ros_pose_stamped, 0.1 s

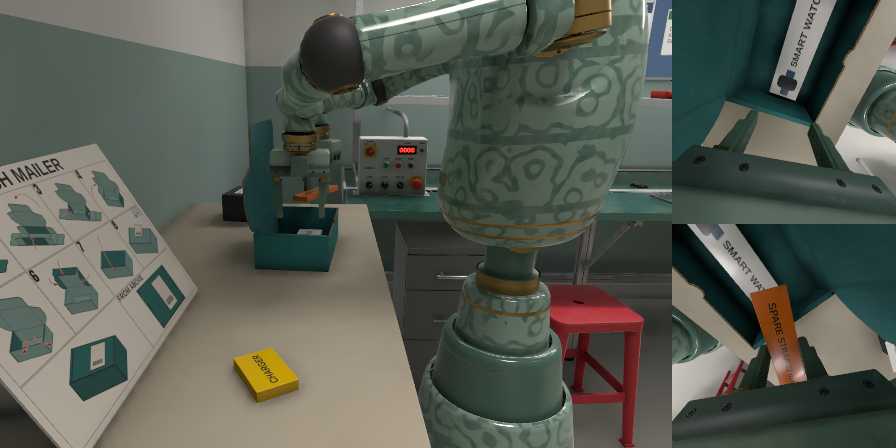R 411 -206 119, 0 -1 -100, 89 -45 0, 39. L 427 27 122, 0 0 -100, -100 -5 0, 70. Base. Camera 334 938 361, 2 -96 -28, -100 -3 1
right_pose: {position: {x: 0.4113, y: -0.2058, z: 0.1188}, orientation: {x: 0.852, y: 0.523, z: -0.003, w: 0.003}}
right_gripper: {position: 0.0393}
left_pose: {position: {x: 0.4267, y: 0.0271, z: 0.1222}, orientation: {x: 0.726, y: -0.688, z: 0.002, w: 0.000}}
left_gripper: {position: 0.0705}
base: {forward: 0.0000, left: 0.0000, turn_left: 0.000}

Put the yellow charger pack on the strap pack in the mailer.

right_pose: {position: {x: 0.4188, y: -0.1519, z: 0.1173}, orientation: {x: 0.801, y: 0.599, z: -0.003, w: 0.004}}
right_gripper: {position: 0.0369}
left_pose: {position: {x: 0.4249, y: 0.0803, z: 0.1248}, orientation: {x: 0.746, y: -0.665, z: -0.002, w: 0.001}}
base: {forward: 0.0000, left: -0.0001, turn_left: 0.000}
